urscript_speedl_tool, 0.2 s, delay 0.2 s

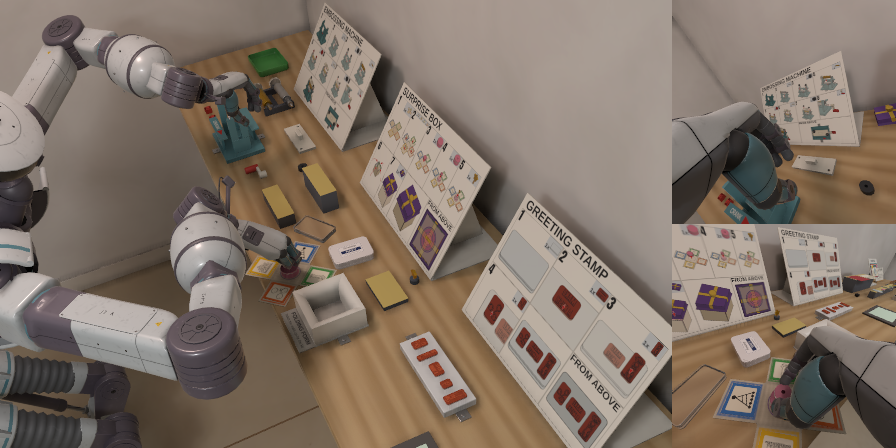R -255 1114 1218, 23 91 35, 84 0 -54, 11, tips 22 36 153, 24 78 155, 9 56 78. L -355 969 1660, 23 94 25, -43 33 -84, 29, tips 20 -28 153, 33 -76 155, 10 -78 156. Camera 2011, -8 64 76, 99 12 0

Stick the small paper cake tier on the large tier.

speedl(in_tool([-0.009, 0.001, 0.019, 0.00, 0.00, 0.00]), a=5) # right
rq_move(255) # right
set_thumb([0.000, 0.000, 0.000]) # right
set_index([0.000, 0.000, 0.000]) # right
set_middle([0.000, 0.000, 0.000]) # right
speedl(in_tool([0.000, 0.000, 0.000, 0.00, 0.00, 0.00]), a=5) # left
rq_move(193) # left
set_thumb([0.000, 0.000, 0.000]) # left
set_index([0.000, 0.000, 0.000]) # left
set_middle([0.000, 0.000, 0.000]) # left
